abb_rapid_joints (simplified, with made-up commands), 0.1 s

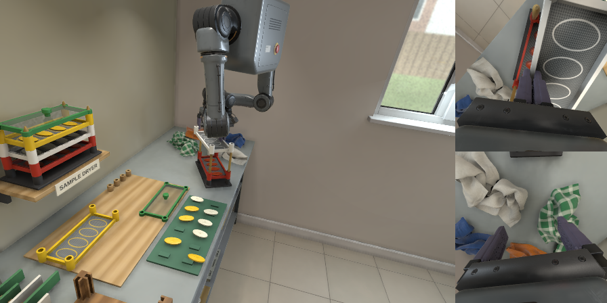R joints -13 2 -7 104 41 -90 1, 339 -260 983, 0 0 -100, 57 82 0, 94. L joints -12 5 -57 107 -52 -100 71, 120 -65 1025, 1 0 -100, 60 80 0, 8. Torso joints 714. Base. Camera -461 1052 1546, 39 -81 -43, -87 -48 11
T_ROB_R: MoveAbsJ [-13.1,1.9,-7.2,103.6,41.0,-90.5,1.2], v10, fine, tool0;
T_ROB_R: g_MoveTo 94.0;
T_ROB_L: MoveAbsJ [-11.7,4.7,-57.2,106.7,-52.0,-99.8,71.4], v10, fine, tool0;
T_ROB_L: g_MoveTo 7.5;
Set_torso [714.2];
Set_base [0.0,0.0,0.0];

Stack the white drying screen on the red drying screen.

T_ROB_R: MoveAbsJ [-13.1,1.8,-7.2,103.6,41.0,-90.5,1.2], v10, fine, tool0;
T_ROB_L: MoveAbsJ [-9.3,1.7,-59.7,102.3,-52.7,-99.5,69.1], v200, fine, tool0;
T_ROB_L: g_MoveTo 0.2;
Set_base [0.1,-0.1,0.0];
